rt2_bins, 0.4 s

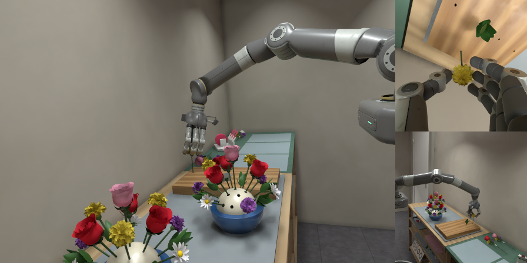R 781 -265 153, 20 17 -96, -50 86 4, 38, tips 0 -29 175, 30 25 177, 0 33 179, -30 25 177. Base. Camera 321 837 426, 35 -92 -16, -94 -34 -9

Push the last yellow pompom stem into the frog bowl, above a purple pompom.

0 127 129 164 127 127 131 216 128 130 128 128 127 127 128 128 128 128 128 127 128 128 128
